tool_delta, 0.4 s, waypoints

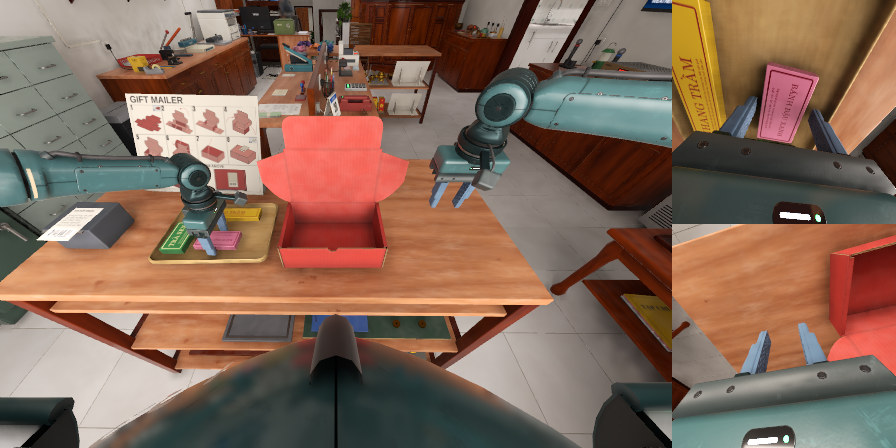R 234 306 370, -1 99 14, -100 -1 1, 40. L -319 458 394, -10 100 0, -1 -1 -100, 73. Base. Head 0 46. Camera 480, 0 71 70, 100 0 0

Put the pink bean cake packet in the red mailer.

L500500499500500500457 B500500500 E500500
